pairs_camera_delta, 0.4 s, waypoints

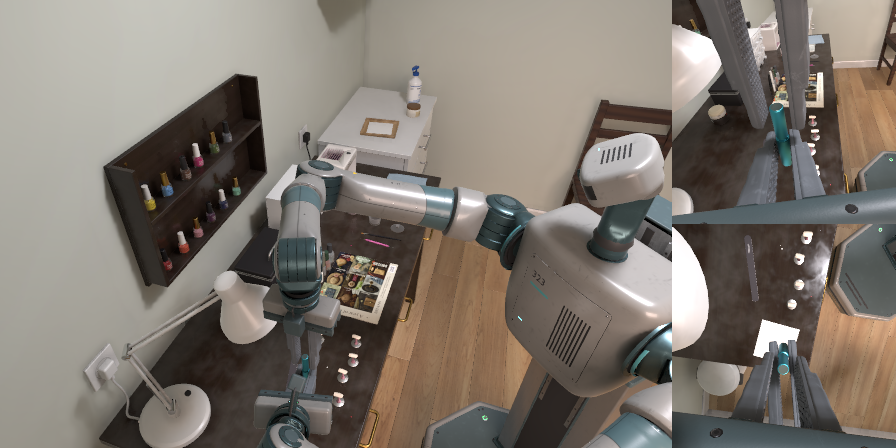R -59 261 901, 1 79 62, 95 19 -26, 26. L -59 299 937, 9 -16 98, 100 6 -8, 15. Camera 1094, 0 -79 -62

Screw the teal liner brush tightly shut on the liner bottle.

R: position x=+0 y=+1 z=+0 rotation rx=+0.0 ry=-4.9 rz=-4.0 grip=-3 | L: position x=+0 y=+0 z=+0 rotation rx=-0.1 ry=+0.1 rz=+0.1 grip=-6
